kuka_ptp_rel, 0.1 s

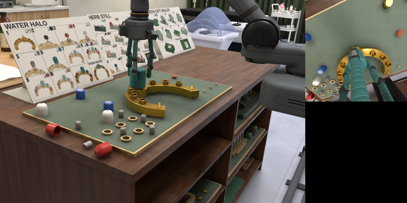R joints -24 12 36 88 -18 66 -27, 602 151 97, 0 0 -100, 37 -93 0, 67. Torso joints 705. Base. Camera -81 1084 426, 51 -78 -35, -83 -56 4

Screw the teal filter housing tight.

PTP_REL {A1 1.65, A2 -2.16, A3 -0.37, A4 0.63, A5 0.40, A6 -0.51, A7 -10.84}
